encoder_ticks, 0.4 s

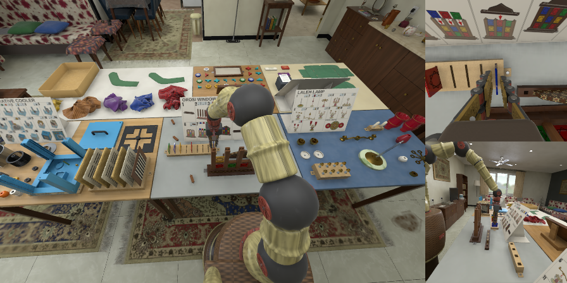R joints -18 29 32 81 1 39 14, 585 194 70, 0 0 -100, 7 -100 0, 16. Torso joints 230. Base. Camera 4 197 915, 58 0 -81, 1 -100 0
1840,2376,2412,2971,2056,2495,2206,16,230,0,0,2048

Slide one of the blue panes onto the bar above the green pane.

1840,2376,2412,2971,2055,2495,2207,0,230,0,0,2048
